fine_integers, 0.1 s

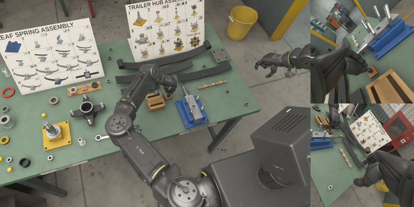R 452 -310 232, 0 0 -100, 91 42 0, 26, tips 13 12 104, 13 66 105, 6 36 62, -8 34 55, -18 33 50. L 568 59 58, 0 0 -100, 0 100 0, 0, tips 12 -36 105, 20 -46 106, 5 -48 105, -8 -34 53, -18 -33 48. Base. Camera 41 324 988, 45 -17 -88, -30 -95 3
45222,-31018,23186,16875,26432,-9,2645,1278,1221,10432,1286,6630,10517,567,3623,6205,-790,3368,5507,-1829,3300,4952,56795,5901,5766,-26,-31404,0,0,1241,-3550,10477,2016,-4602,10574,502,-4849,10534,-807,-3393,5337,-1814,-3275,4846,0,0,0

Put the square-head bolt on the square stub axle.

45228,-31022,23182,16876,26432,-8,2638,1269,1223,10435,1284,6614,10515,567,3623,6214,-789,3381,5441,-1820,3299,4958,56795,5925,5964,-27,-31397,4,0,1312,-3983,10349,1955,-4400,10505,499,-4673,10456,-811,-3399,5321,-1799,-3275,4841,0,13,0
